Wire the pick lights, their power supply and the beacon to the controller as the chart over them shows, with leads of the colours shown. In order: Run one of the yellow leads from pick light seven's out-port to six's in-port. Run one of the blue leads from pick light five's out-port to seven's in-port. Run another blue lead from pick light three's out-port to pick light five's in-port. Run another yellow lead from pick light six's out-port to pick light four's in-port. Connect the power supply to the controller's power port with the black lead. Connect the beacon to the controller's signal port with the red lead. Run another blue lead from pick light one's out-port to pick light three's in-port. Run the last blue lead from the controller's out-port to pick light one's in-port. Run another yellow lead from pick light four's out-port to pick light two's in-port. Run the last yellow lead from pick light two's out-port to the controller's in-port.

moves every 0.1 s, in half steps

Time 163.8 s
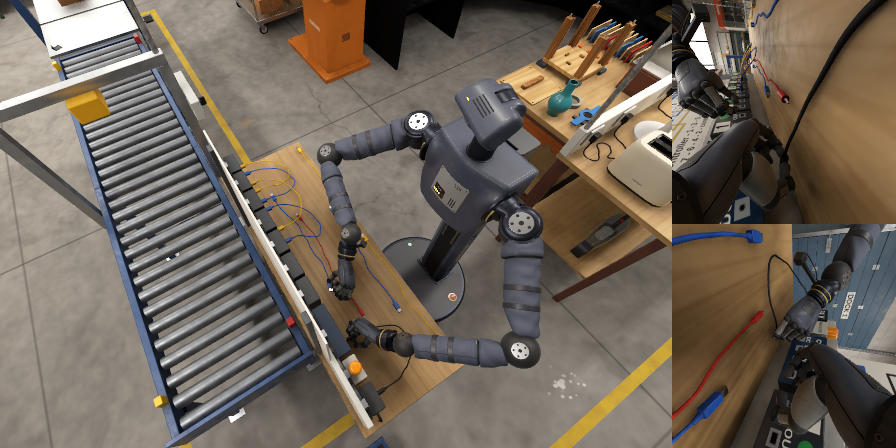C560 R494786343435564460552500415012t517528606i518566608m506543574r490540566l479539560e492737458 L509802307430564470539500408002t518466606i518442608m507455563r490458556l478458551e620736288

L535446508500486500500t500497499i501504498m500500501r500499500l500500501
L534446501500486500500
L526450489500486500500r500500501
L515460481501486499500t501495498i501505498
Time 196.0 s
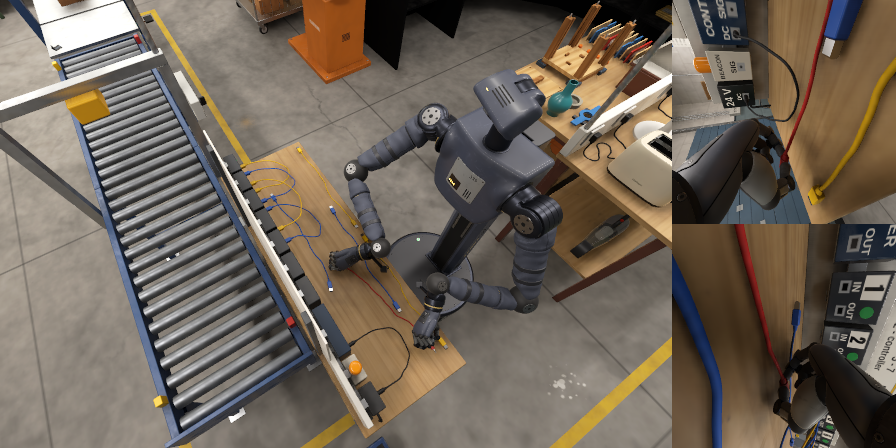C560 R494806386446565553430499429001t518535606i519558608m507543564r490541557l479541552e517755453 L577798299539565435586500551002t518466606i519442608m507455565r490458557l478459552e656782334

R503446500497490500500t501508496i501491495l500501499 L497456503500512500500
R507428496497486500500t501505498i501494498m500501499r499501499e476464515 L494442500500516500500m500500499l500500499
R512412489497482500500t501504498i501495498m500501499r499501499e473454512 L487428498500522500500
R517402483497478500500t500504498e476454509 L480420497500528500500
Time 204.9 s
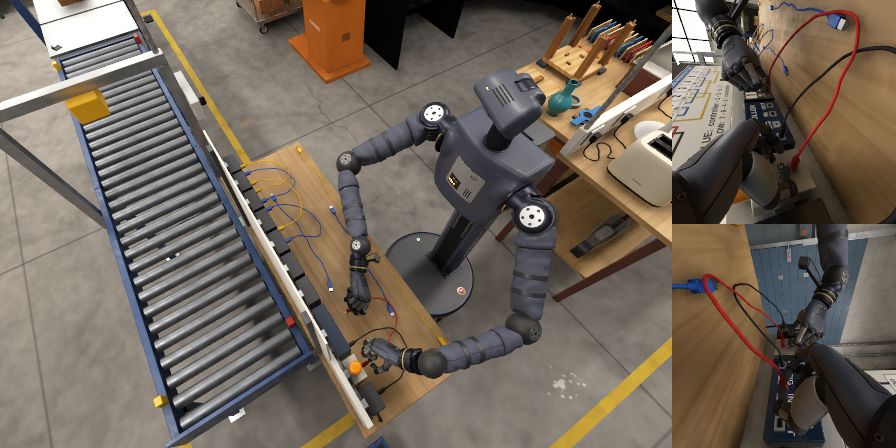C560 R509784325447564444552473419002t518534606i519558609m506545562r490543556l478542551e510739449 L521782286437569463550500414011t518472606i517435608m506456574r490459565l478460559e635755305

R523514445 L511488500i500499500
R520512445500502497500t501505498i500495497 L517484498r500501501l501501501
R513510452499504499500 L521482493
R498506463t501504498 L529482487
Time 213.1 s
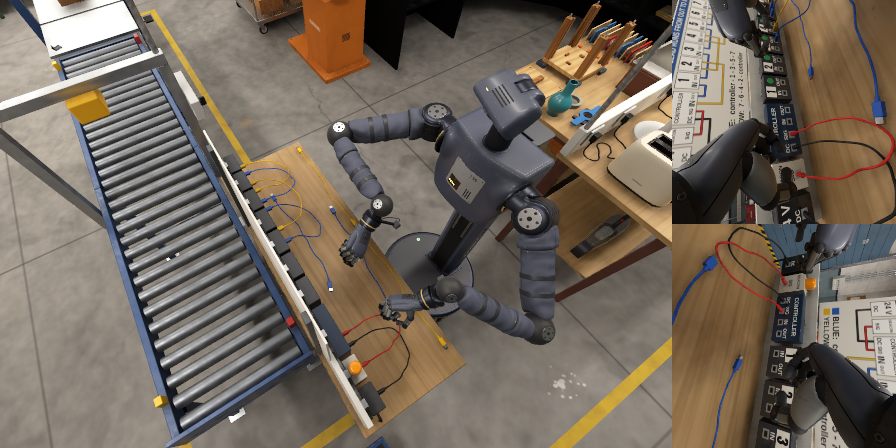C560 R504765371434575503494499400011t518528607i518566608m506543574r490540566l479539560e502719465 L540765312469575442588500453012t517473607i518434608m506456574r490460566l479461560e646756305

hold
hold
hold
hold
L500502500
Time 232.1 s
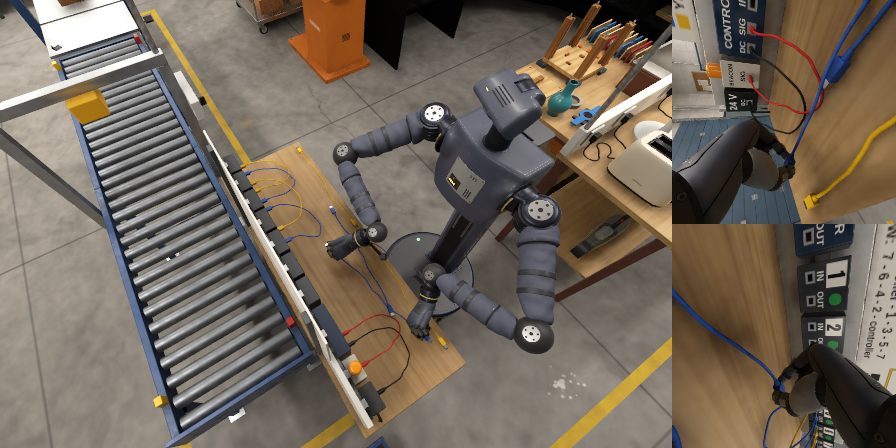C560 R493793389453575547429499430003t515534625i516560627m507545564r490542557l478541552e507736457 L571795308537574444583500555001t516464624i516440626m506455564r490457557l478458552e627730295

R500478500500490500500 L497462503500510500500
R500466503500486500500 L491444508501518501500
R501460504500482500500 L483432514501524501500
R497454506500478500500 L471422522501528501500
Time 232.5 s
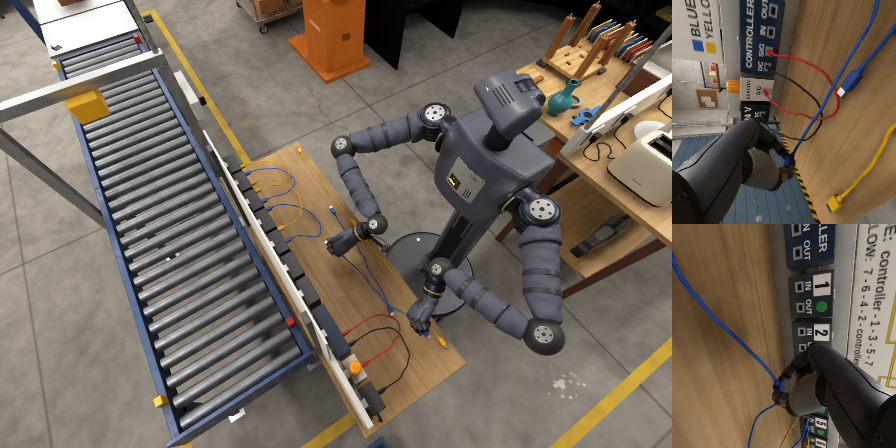C560 R493787389448575542436499423003t515534625i516560627m507545564r490542557l478541552e505732461 L569784310529575441590500545001t516464624i516440626m506455564r490457557l478458552e631724294

R493452507500476500500 L458420531501530501500e490458496
R488456508500474500500 L447426543500534500500e470456501
R487462510500472500500 L439434552501536501500
R486468511500472500500 L435446559501534501500
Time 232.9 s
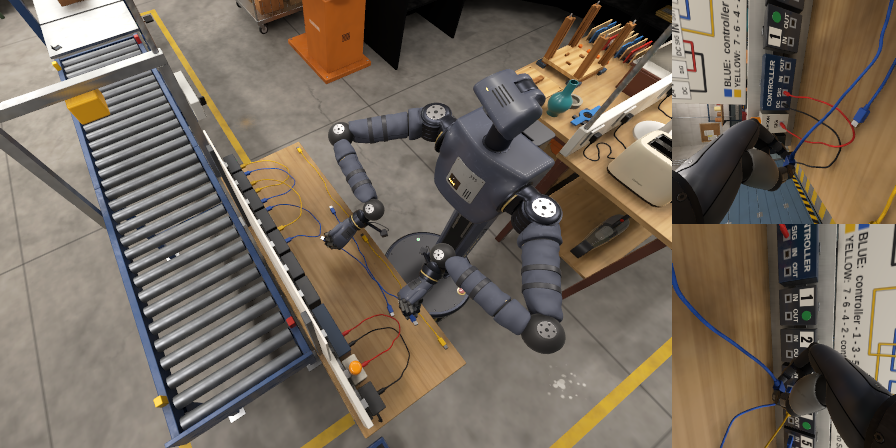C560 R490776390440574530455499411003t515534625i516560627m507545564r490542557l478541552e503725471 L555766320511576436598501518001t516464624i516440626m506455564r490457557l478458552e626716293

R486472511499474499500e497468555 L432456562501534501500
R483480511499474499500 L428468563501534501500
R483486511499472501500 L426478565501534501500t500491497i501509497
R480492511500472500500 L423488565503536503500t500492497i501508497e449488519
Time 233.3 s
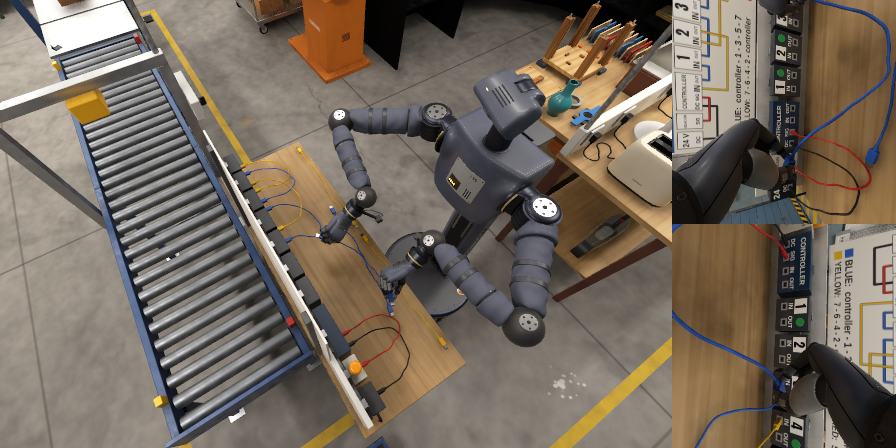C560 R487772392435574516474499403003t515534625i516560627m507545564r490542557l478541552e503720482 L539760334494576436600502492001t515463624i516440626m506455564r490457557l478458552e614713297

R480496511499472499500 L423496565503536503500t501490497i501510497
R479500509499472499500t501512497i501489497 L425504560501536501500t502489496i502511496r500500499
R480504508499472501500t501513496i501487496 L426510556501536501500t502487496i502512496m500500499l500500499
R479508507499472501500t501511497i501489497e510488537 L428518552503536503500t502486495i502514495r500499499
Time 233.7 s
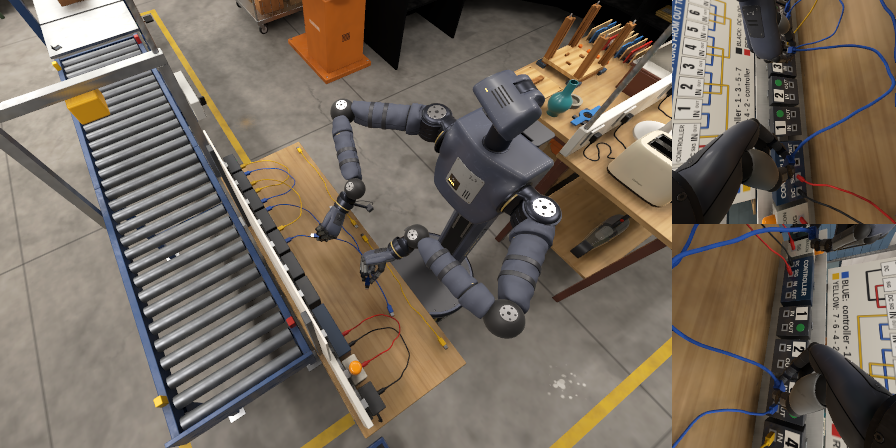C560 R482773393433574502495498400003t515534625i515560627m507545564r490542557l478541552e505718493 L521761348476577440594502466001t515463624i516441626m506455563r490458556l478458551e603713302

R479512507499472499500t502513496i502487496m500500499r500501499 L431524546503536503500t502484495i502515495
R479514504499472499500t502511497i502488497 L435532539503536503500t502483494i502516494
R480518502500472500500t502512496i502487496 L441536534503538503500
R480518502500472500500t502514496i503485495 L446538527503538503500i503516494e487510510
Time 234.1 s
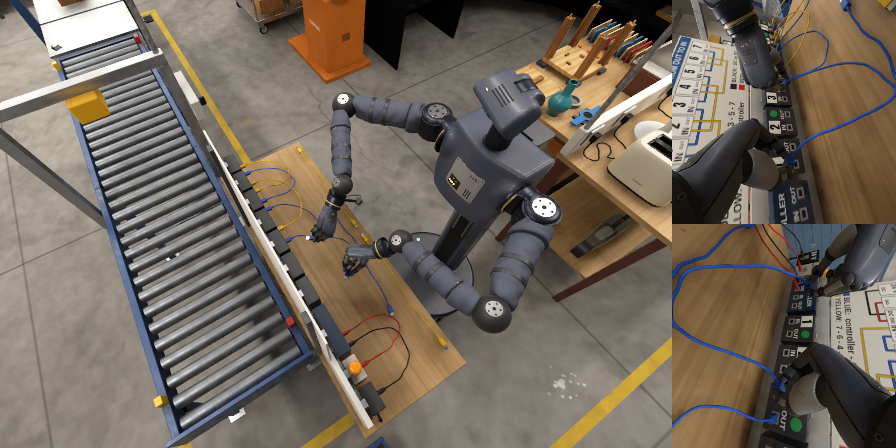C560 R477776393434574488517498401003t515534625i515560627m507545563r490543556l478541552e507716499 L507768357460577450581504442001t514463624i516440626m506455563r490457556l478458551e597716306

R480520502500472500500t501513496i502487495l500501499 L451540521503536503500
R483520500499472499500t501511497i502489497 L457540513504536502500
R483520497499472499500t501510497i501490497 L463542508503536500500
R485518495500472500500m500500501r500500501l501499501 L467540501501536501500
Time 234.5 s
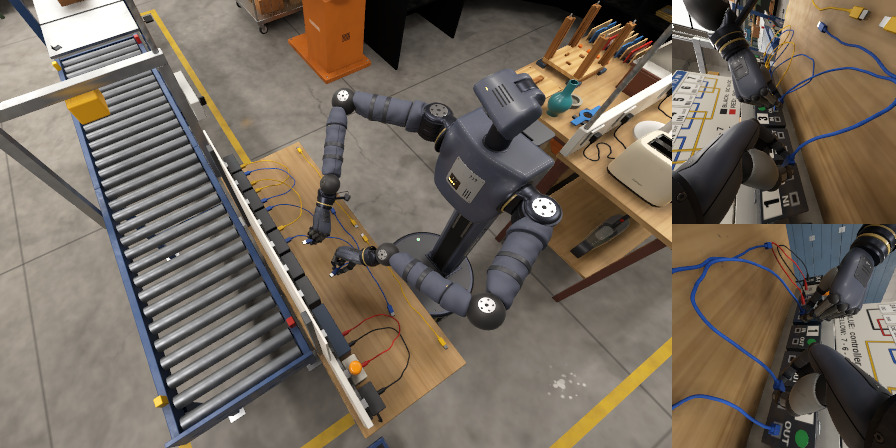C560 R474781393439575474537498407003t515534625i516560627m507545563r490543556l478542551e506711498 L497776360448577464563505422001t514463624i516440626m506455563r490457556l478458551e594717308

R483518494500472500500i501489497 L472538496501536501500
R482514492497478500500 L473534492503530503500
R478510494499484501500t501511497i502488497 L472528488503522503500t505484494
R478508491t501510497i502489497e494470448 L472518485503512500500t505485495i502514495
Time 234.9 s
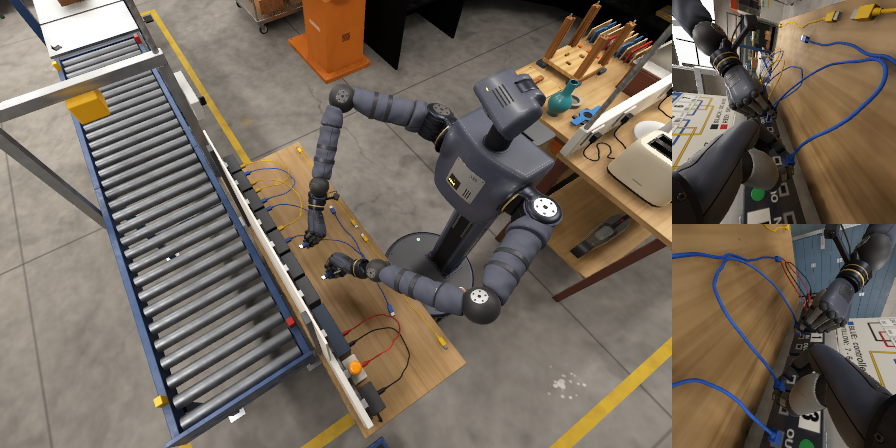C560 R469783391443574464551497414003t515534625i515560627m507545564r490543557l479541552e504697486 L491783359441577476546507411001t515464624i516441626m506455563r490457556l478458551e590712311

R476502487e495490463 L471506481500504500500t504487496i501513496
R479502487e496498473 L475502485t502491498i500508498
R482500490e498496477 L482500490t501491497i500507498
Re499500490 L492500494i501508498m500500501r500500501l500500501
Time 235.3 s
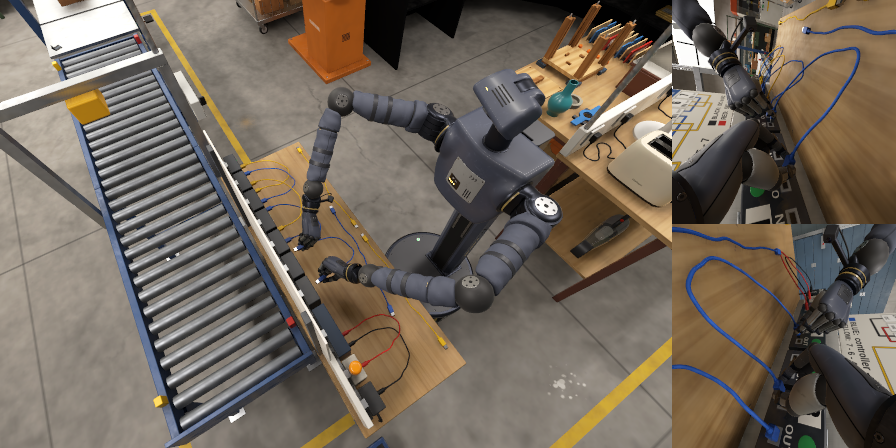C560 R465784388443574464551497414003t515534625i516560627m507545564r490543557l479541552e504695479 L485783356441577476545507411002t516464625i515439626m506455563r490457556l478458551e585706316

hold
hold
R500498500
hold
hold
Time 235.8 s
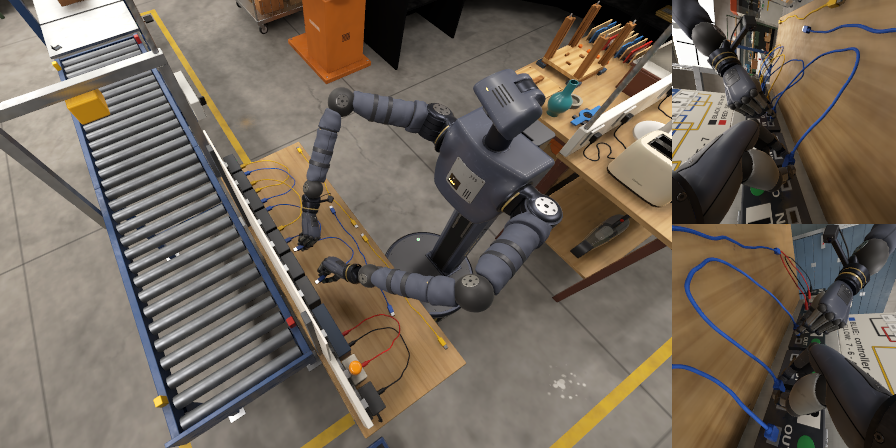C560 R465784388443574464551497414003t515534625i516560627m507545564r490543557l479541552e504695479 L486783356441577476545507411003t516465625i515438626m506455564r490457557l478458552e584705316

R493502501500498500500e499502496 L499510499504508496500
R487502504500494497500e499502493 L495506483506514494500
R487502504500494497500e499500490 L485492473504516496500i502511497r500501500e466446554
R490502504500496497500e500500492 L491496481504516493500i501510497e482488525
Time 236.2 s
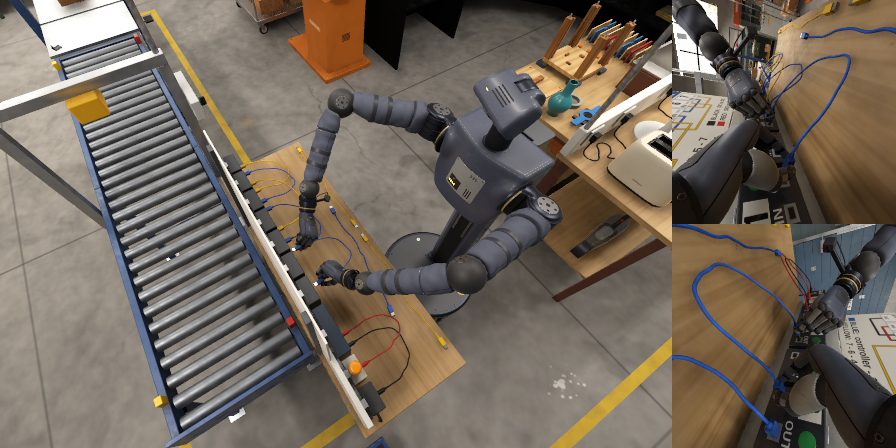C560 R463784389445575463553497415003t515534625i516560627m507545564r490543557l479541552e503695478 L485784354441579482539509408003t516465625i515438626m506455564r490457557l478458552e578695325

R496500498501496499500e500502494 L500502489504510493500t500490497e491502508
R500500497501498499500 Le499502501
hold
hold
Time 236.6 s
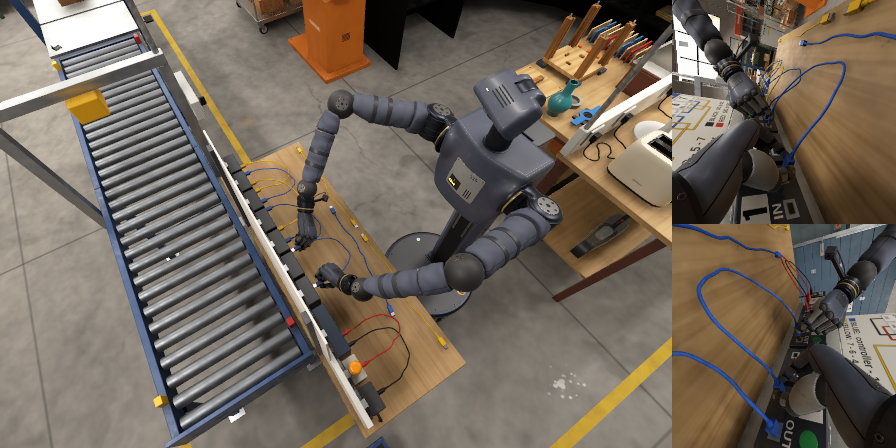C560 R462784388447576462554497416003t515534625i516560627m507545564r490543557l479541552e503695477 L484784352443581488533510406003t515465625i515438626m506455564r490458557l478458552e577695326

hold
hold
hold
R500498500 L500498497501496499500
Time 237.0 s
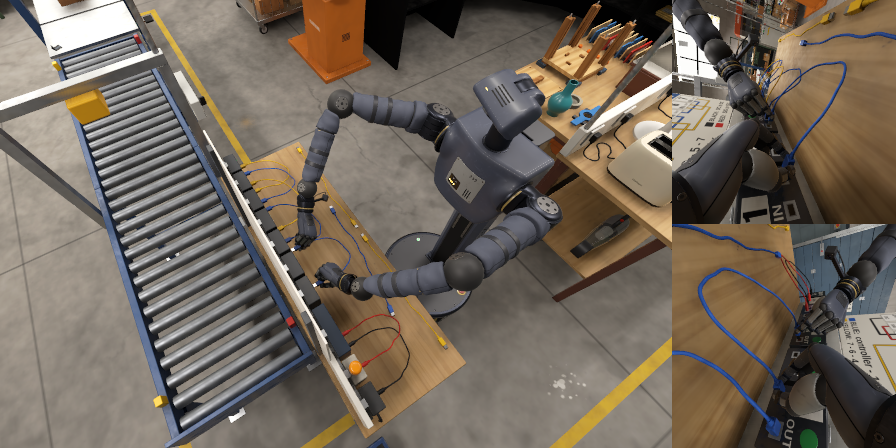C560 R462784389447576462554497416003t515534625i516560627m507545564r490543557l479541552e503695477 L484784352443581488534510406003t515465625i515438626m506455564r490458557l478458552e577695326

R499496499501500501500 L497498497501494499500e503504494
Re499502501 L496498498501496499500e504508493
R496498498 L496500498
R493500498 L496500498
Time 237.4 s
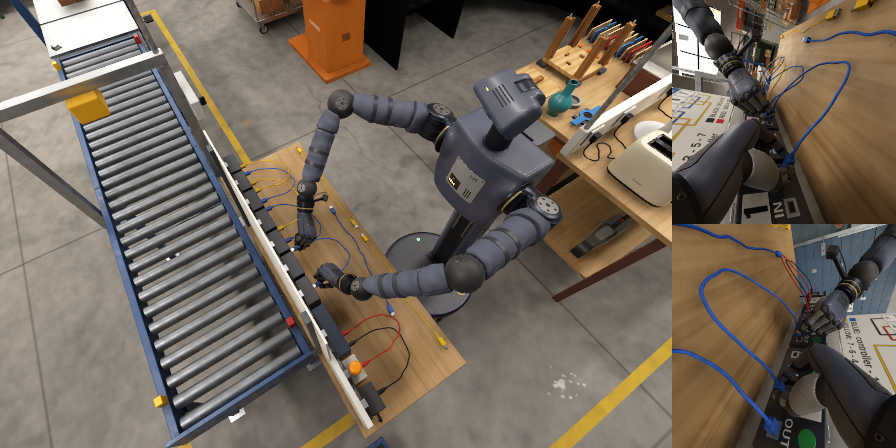C560 R462784389446575463554498416003t515534625i516560627m507545564r490543557l479541552e503695477 L483784352444582487537511408003t515465625i515438626m506455564r490458557l478458552e578696326

R493500496e500504500 L494500497
R494500494e497510500 L493500496e500512497
R493500496 L493500496
L496498496
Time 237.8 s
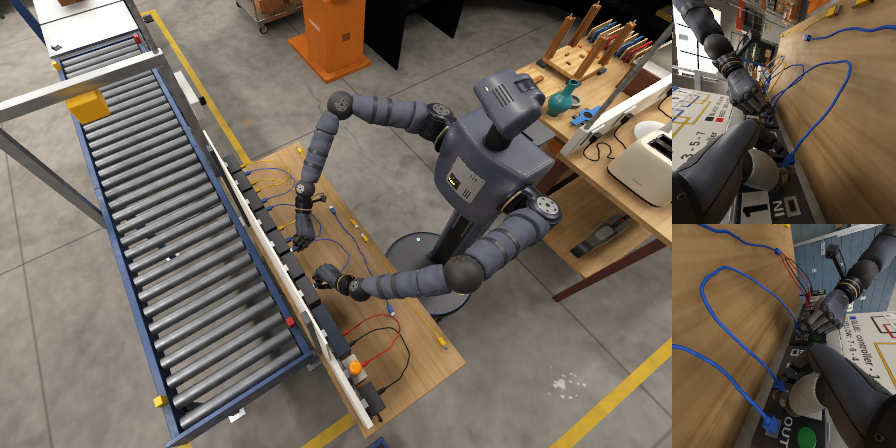C560 R460784388446576463554497416003t516534625i516560627m507545564r490543557l479541552e503697477 L482784351444582487536510407003t515465625i515438626m506455564r490458557l478458552e577698325

L497498497i502511497
Rt500512497i501487496 Lt500488496i502512496
Rt500510497i501489496 Lt500486496i502514496r500499499
Rt500514496i502485495 Lt501482494i503518494
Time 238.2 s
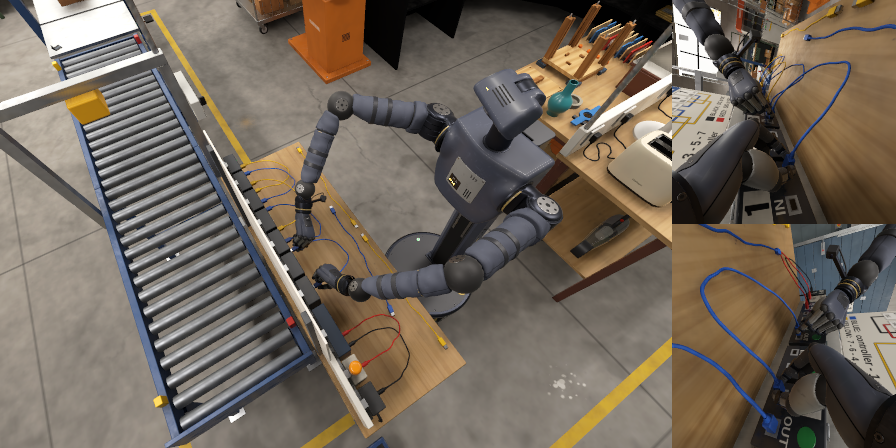C560 R460784388446576463554497416003t515534625i515560627m507545564r490543557l479541552e503697477 L482784351444582487536510407003t515465625i515439626m506455564r490458557l478458552e577698326

Rt502522492i504478491 Lt502472488i505528488
R497502497t502526489i505474489 L497502497t504462480i508538479l501500500
R493502496t503529487i506470486m500500499r500500499e499510501 L494502497497500506500
R489502494t503532485i506467484 L492502494494500511500m500500499e515526475
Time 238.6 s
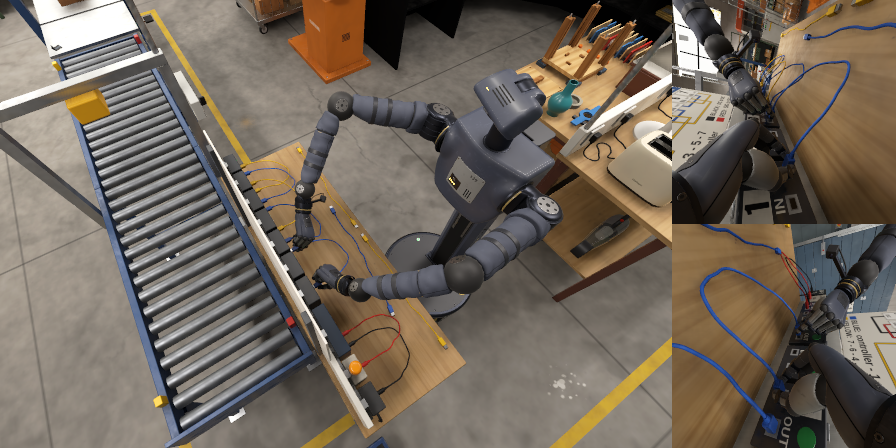C560 R460784387446575463555497416002t516535624i515560626m507545564r490543557l479541552e503697477 L482784351443581487536510407001t516464624i516439626m506455564r490457556l478458552e578698325

R485502493t503535483i507464481l500501499 L488504490493500513500l500500499
R482502490t504538480i508461478 L483504485491500514500
R479504490e497512491 L482504484491500514500
R476504490t503537481e497516494 L479504481493498513500
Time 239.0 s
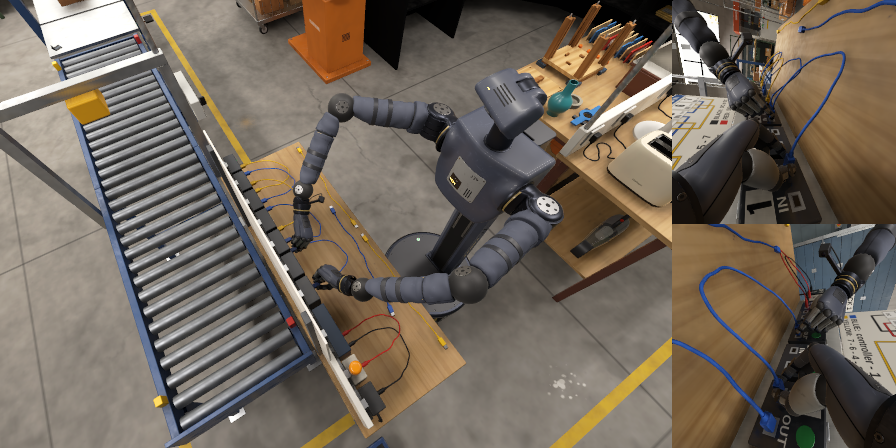C560 R459784387446576463555497416001t517536624i516560627m507545563r490543556l478542551e503699475 L481784350435574483535508407001t518463624i516439626m507455563r490457556l478458551e581704320

R471506489 L476504478494498508500
R469506488 L472504474
R466506488 L471506472t500465481i508539479
R469506488 L472506474t501465482
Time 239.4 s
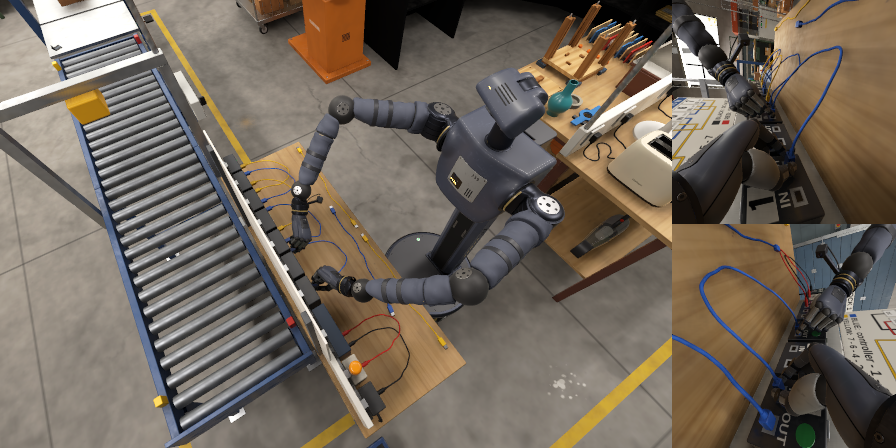C560 R458784386447576462555497417001t518536624i516560626m507545563r490543556l478542551e502700474 L479784349433572481534508406000t520462624i516438626m507455563r490457556l478458551e581706320

Re499512496
hold
hold
hold
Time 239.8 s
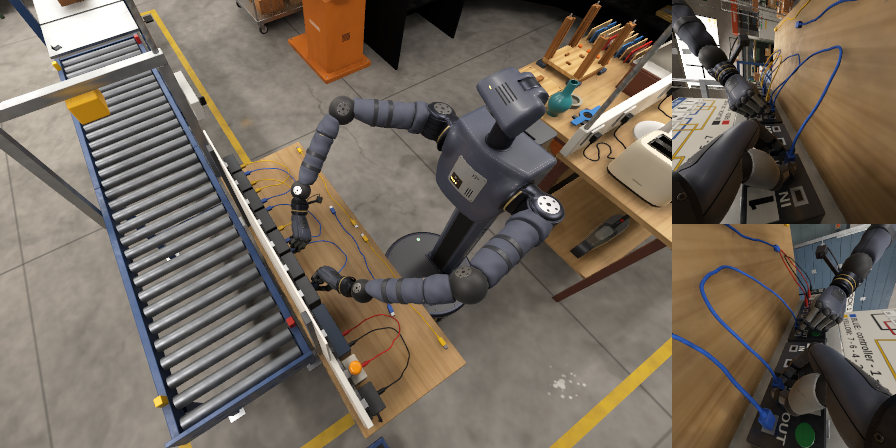C560 R457784386447576462555497417001t518536624i516560626m507545563r490543556l478542551e502701474 L479784349433572482534508406000t521461624i516438626m507455563r490457556l478458551e580706320

R486502494 L488502490499498501500
R499500499500500500500e502500523 L496498498500500500500
R503500500e502502523 L501496501
R506498503e501500513 L506496503
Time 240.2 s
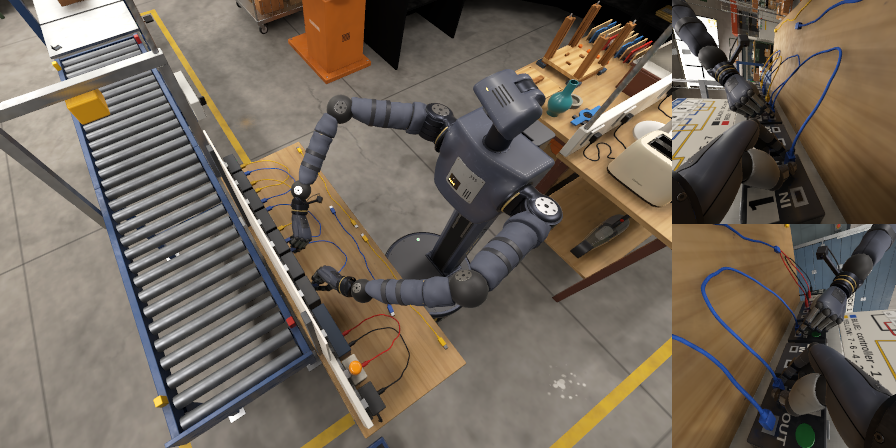C560 R458784386447576462556497417001t517536624i516560626m507545563r490543556l478542551e502701478 L479784349433572482534507406000t520462624i515438626m507455563r490457556l478458551e582705319

Re501496504
Rt504534483i508463480m500500499r500501499
Rt503527488i506470486l500500499
R504498502t502520493i504477491m500501498
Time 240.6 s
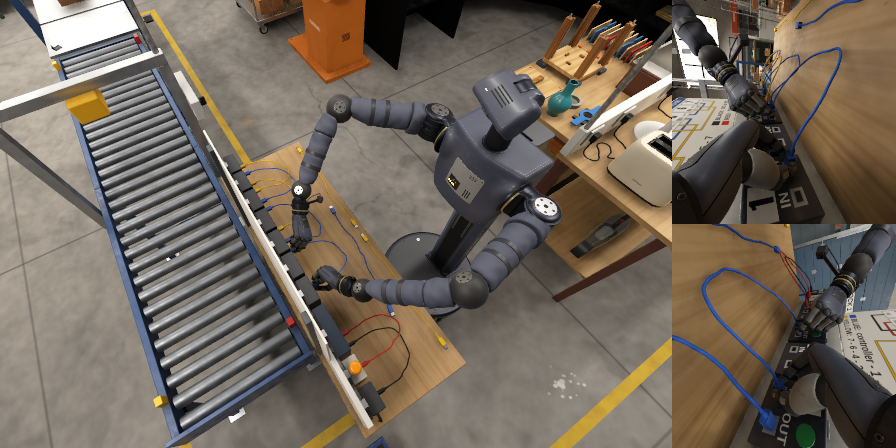C560 R458784386447576462556497417002t516535624i515560626m507545563r490543556l478542551e502701478 L480784349433572481534507406000t519462624i515438626m507455563r490457556l478458551e582705318

Rt502519494i504478492m500501499 L503498500
R504498502t502519493
Ri503479492m500500501l500500501
hold
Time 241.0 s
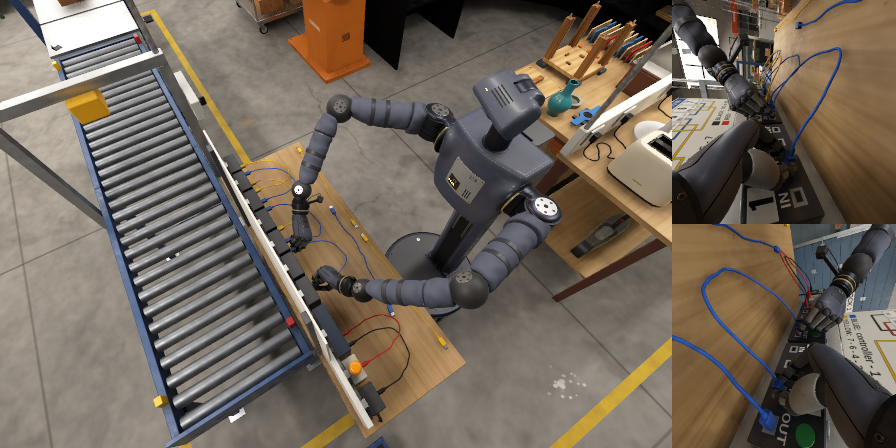C560 R458784386447576462555497417003t516535625i516560627m507546562r490544555l478542550e503701478 L480784349433572482534507406000t519462624i515438626m507455563r490457556l478458551e582705318

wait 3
L501498501
Rt503519493i504480492 Lt502466482i508537480
Rt502509497i502490497 Lt500483493i503519493
Rt500499500i500501500 Lt500501500i500499500
Rt500499500i499502500 Lt500502500i500498500
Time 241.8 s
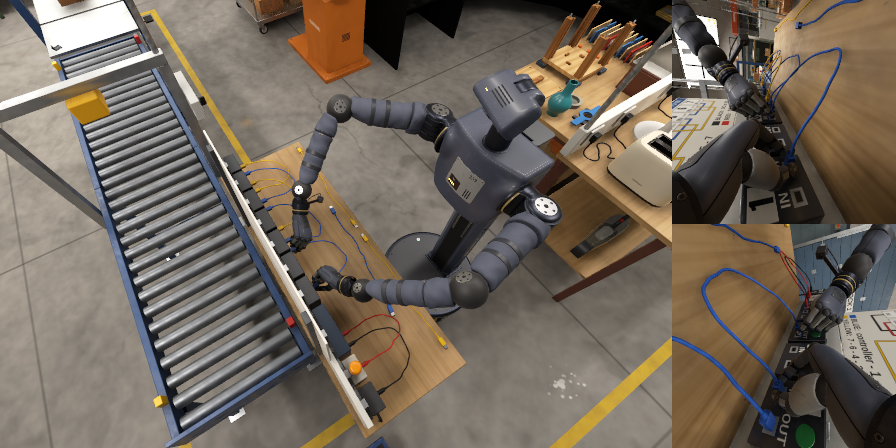C560 R458784386447576462555497417006t516533625i516561627m507546563r490544556l478542551e503701478 L480784349433572482534507406003t519464624i515437627m507455563r490457556l478458551e582705318

Rt500498500i499503500 Lt500502500i500498500
Rt500497500i499503500 Lt500503500i500497500
Rt500493499i499506499m500499503r500498502l501499502 Lt498507500i499496499m500501503r500501502l500501502
Rt500496500i500504499r500499504l500499502 Lt497507500i500498499m500500504r500502504l500501503
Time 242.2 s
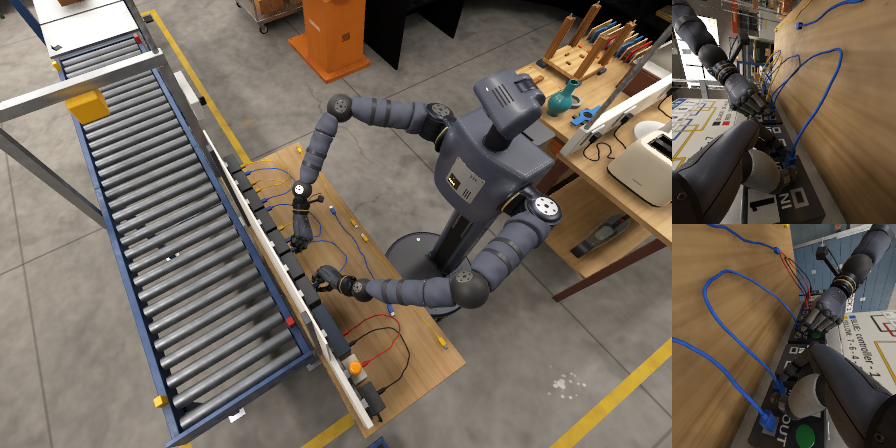C560 R459784387447576462555497417012t516528625i515566626m507545564r490542557l478541552e503701478 L480783349433572482534508406010t518469624i515433626m507456564r490458557l478459552e582705318

Rt499499500i500502499m499498507r500498507l501498505 Lt497504500i500500499m500501508r500502507l501502506
Rt499501500i500499500m499497506r500500504l500499503 Li500502500l500501504
Ri500499500r500500502l501499505 Lt498500500m500499504l500500503
R507492504m500499503r500500502l501499504 L510492504m500500502r500500502l500500502
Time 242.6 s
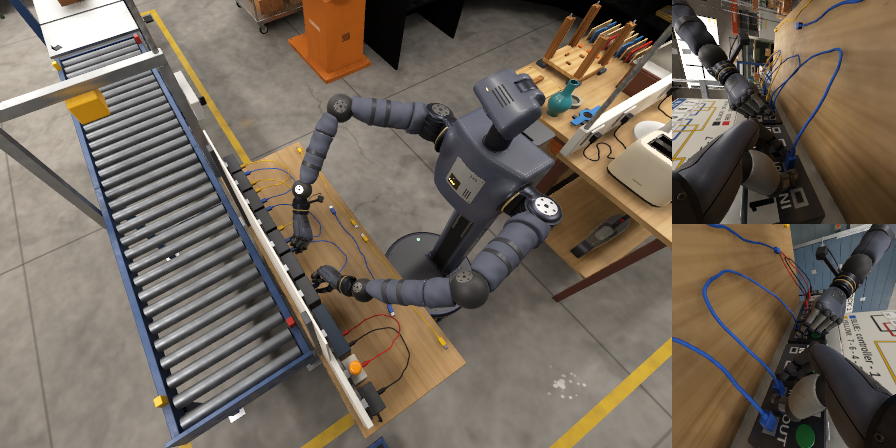C560 R459784387447576462555497417011t515528625i515566626m506542570r490542562l478540557e503701478 L480783349433572482534508406012t516472624i515434626m507456571r490459563l478460557e582705318

R518480513 L522480509m500500502r500500502
R532470525500506500500r500500502 L538468511500496500500m500501503
R539466535500514500500m500501501r500500502 L549464511500488500500r500501501l501500501
R541468541500522500500t500498500i500501500m500501501 L559468507499478499500t500502500i500498500
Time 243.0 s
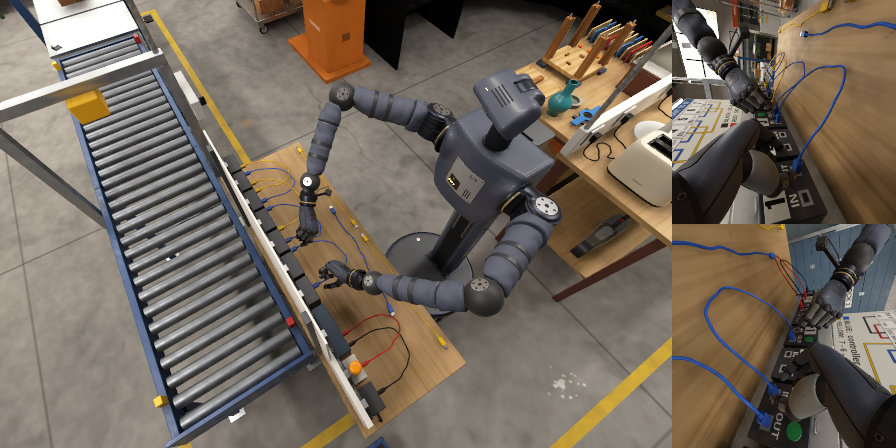C560 R465777393444576466549497413011t515528625i515566626m506542572r490541565l479539559e505695486 L489777351434572477540507409011t515472624i515434626m507457574r490460565l479460559e589702313

R540472542500530500500m500501501r500499501 L562472502500470497500r500500501
R537478545501536499500m500501502r500499501 L564478497500468497500l500501501
R536482546503538500500 L565482493500466497500
R536486546501538501500e518508554 L567486489500466497500
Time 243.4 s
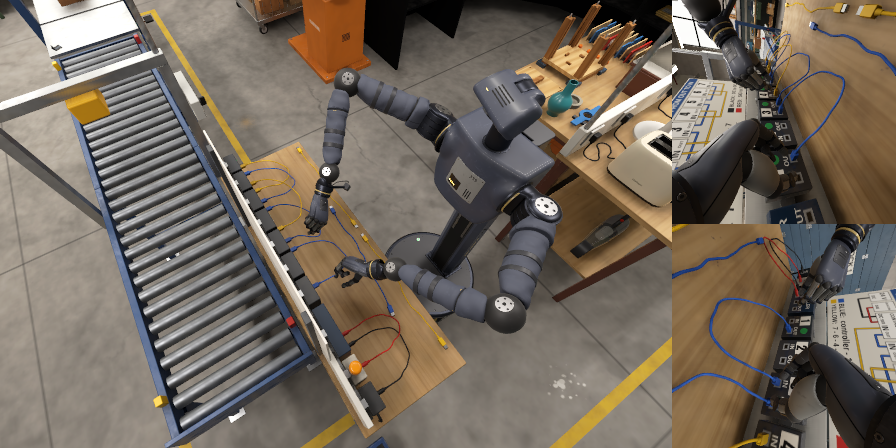C560 R473773403437576482525498403014t515526625i515567626m506543574r490540566l479539559e509690497 L503772350443573462561507421014t515474624i515433626m507457574r490460566l479461560e601705303

R536488549500536500500e518528560 L567488486500466500500
R533494552501536499500e517542556 L565492487499466499500
R530498549501536501500e514548547 L564498486500464497500
R529504547501538501500e512546538 L561504483500464497500
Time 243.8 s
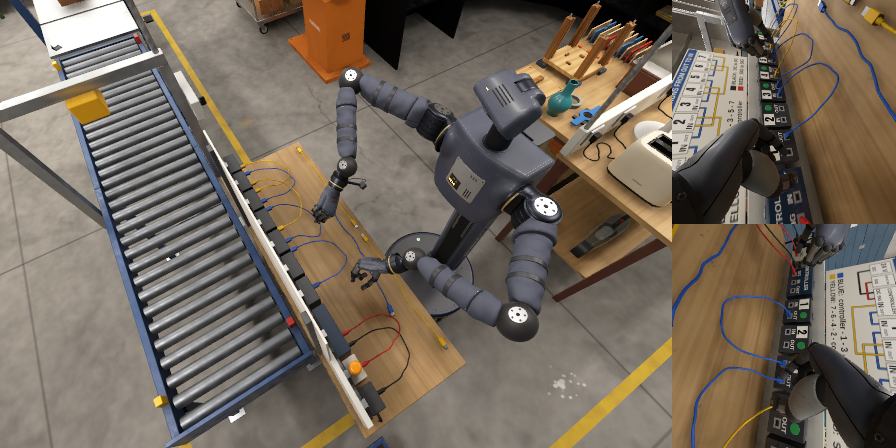C560 R479771413435576498501498400014t515526625i515567626m506543574r490540566l479539559e513698510 L516771347454574451577506437014t515474624i515433626m507457574r490460566l479461560e608709299

R526506544501538499500e509542527 L560506482500466497500
R526510542501536499500e505536514 L556510483500466497500
R524512540501536501500e500528506 L553514483499464499500
R523516539501538501500e492518488 L550516486499466499500
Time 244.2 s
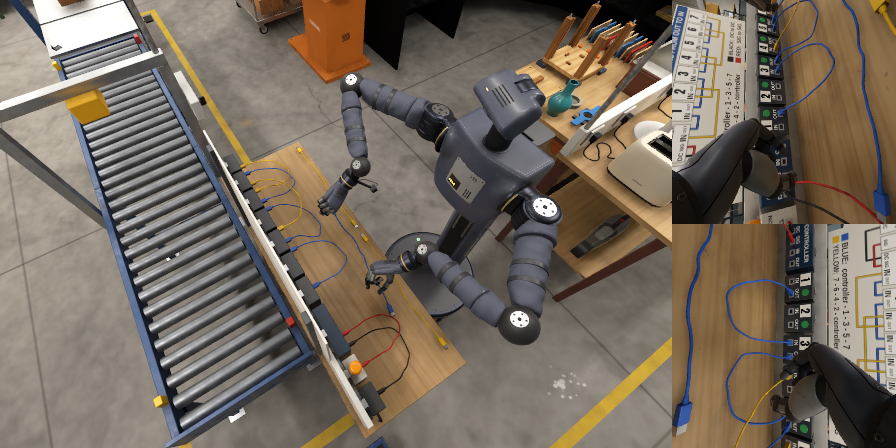C560 R486774425438576518470498405014t515526625i515567626m506543574r490540566l479539559e514706514 L531773342471574440592506462014t515474624i515433626m507457574r490460566l479461560e611713298

R520518536501538501500 L544518486499466496500
R519520532501536501500 L540524484499464496500
R516524529503536500500 L536526488500464497500
R515524524503538500500 L530526491500466497500
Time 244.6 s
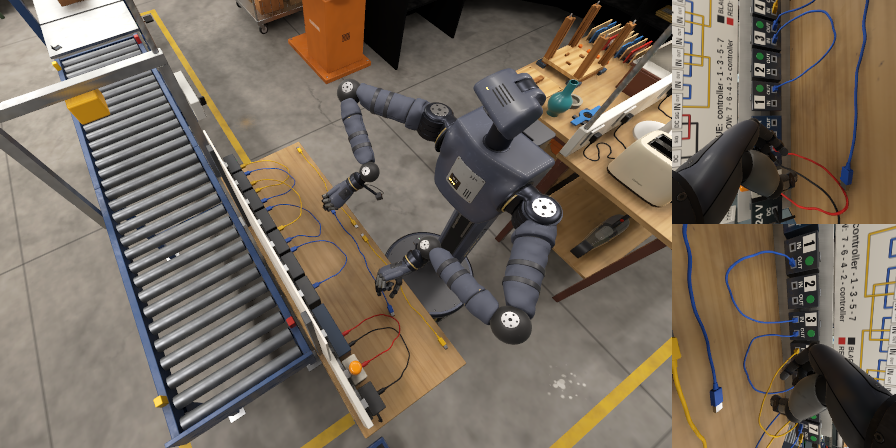C560 R489778432444576533448499415014t515526625i515567626m506543574r490540566l479539559e511709509 L539777339487575435599504484014t515474624i515433626m507457574r490460566l479461560e609718299

R514526520501538501500 L527528491500466497500
R511528517500536500500 L523528492500466497500e473526518
R511530517501536499500e481518451 L519530493499466499500e470526520
R511532514503538500500 L513530496499466499500
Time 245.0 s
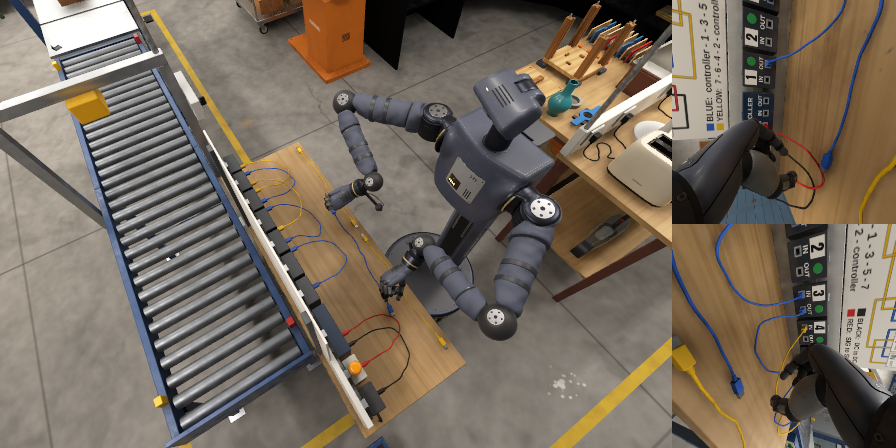C560 R492784437455576548426499433014t515526625i515567626m506543574r490540566l479539559e507714500 L545784337505575434599503510014t515474624i515433626m507457574r490460566l479461560e604725303

R510530510501538501500 L509530497500466497500
R508532509501532501500 L507532496500470497500
R507532507501526499500 L506534497500476497500
R507530504501516499500 L503530500499484499500
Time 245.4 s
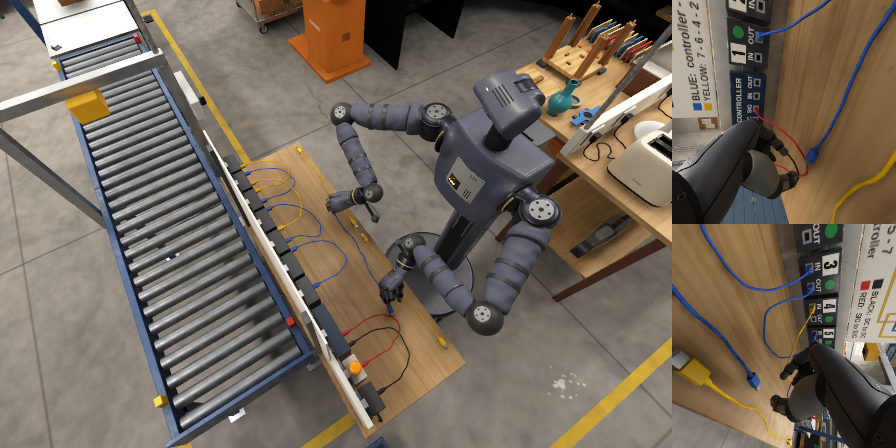C560 R495792439470575559411500454014t515526625i515567626m506543574r490540566l479539559e505720491 L547792337522575437594501533014t515474624i515433626m507457574r490460566l479461560e599732307

R506526503 L500526500
R503520503 L500518500
L500508500
hold
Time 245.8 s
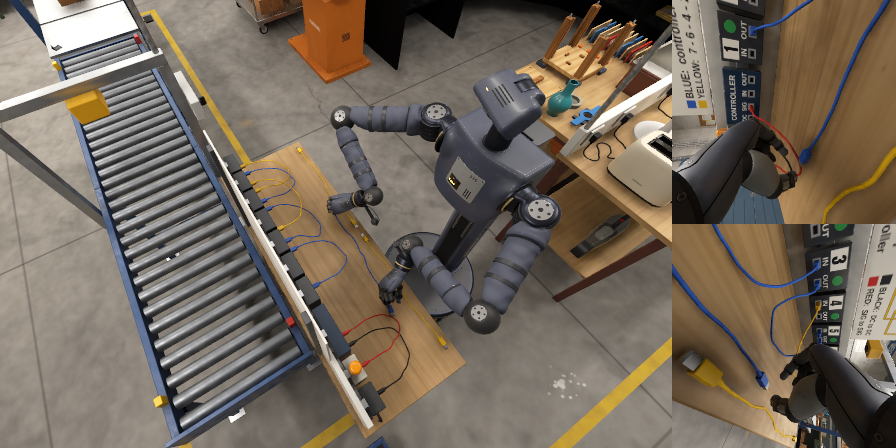C560 R495795440470575559411500455014t515526625i515567626m506543574r490540566l479539559e505723490 L547795337523574437594501535014t515474624i515433626m507457574r490460566l479461560e599735309

hold
R500502500 L500502500
R497512494500502500500 L496514496
R496526490e496510476 L492528494501500499500e497504503
R496532490501502501500 L492534494
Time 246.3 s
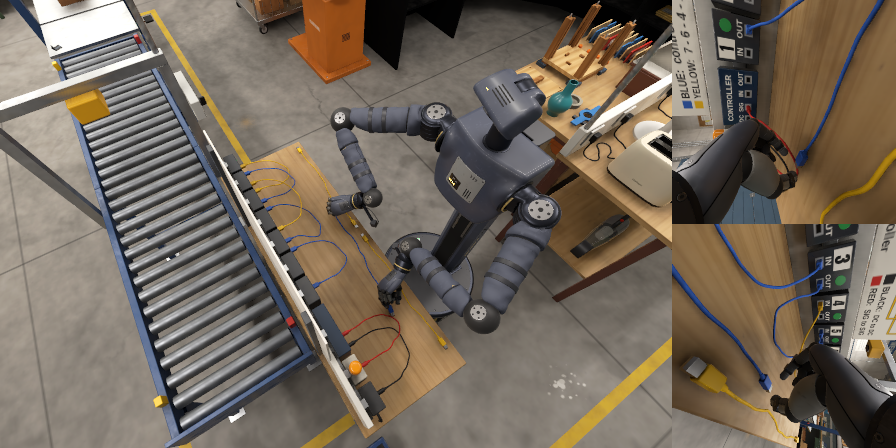C560 R495798439471575559410500456014t515526625i515567626m506543574r490540566l479539559e504724487 L547798336523575437594500535014t515474624i515433626m507457574r490460566l479461560e598735309

R496532493 L493534496
R497528497 L496528498
R500520500 L499520501
R500512500 L500512500
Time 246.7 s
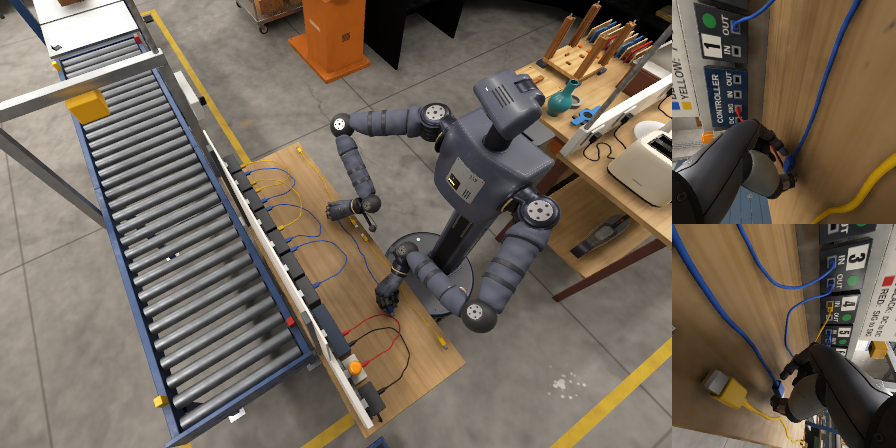C560 R494804438470574560410500456014t515526625i515567626m506543574r490540566l479539559e505727485 L545804335523575438594500535014t515474624i515433626m507457574r490460566l479461560e598738310

hold
L501504499
Rt501505500i501494500 Lt501496500i501506500
R500502500i501493500 Lt501495500
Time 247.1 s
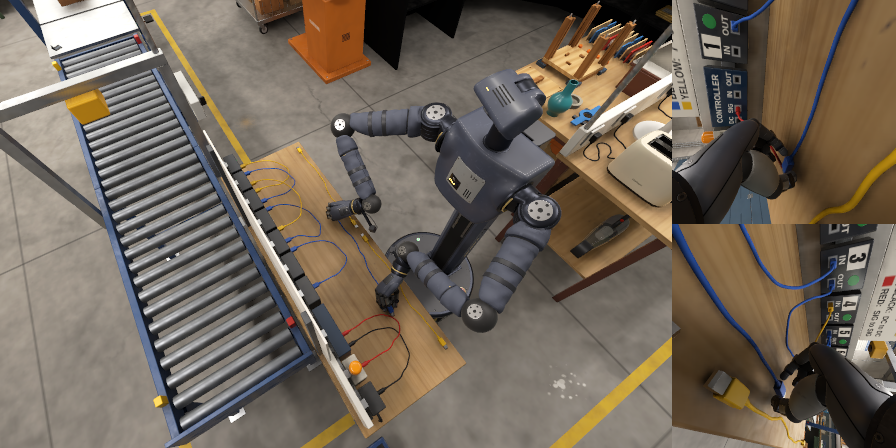C560 R494804438470574560410499456014t514526624i515567626m506543574r490540566l479539559e505728484 L545804336523575437594501535014t514474624i515432626m507457574r490460566l479461560e598738310

Rt501506500i501493500 Li501507499
Rt501505500i501491499 Lt500496500i501509499
Rt501505500i502490499 Lt500496500
Rt500505500i501490499 Lt501496500
